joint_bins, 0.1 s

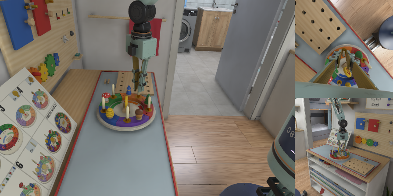R joints 33 50 110 0 20 -73, 642 -401 108, 0 0 -100, -64 77 0, 20. Torso joints 160. Base. Camera 669 435 557, -7 -85 -52, -100 5 6

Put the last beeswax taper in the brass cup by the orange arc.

128 128 128 128 128 128 33 128 128 128 128
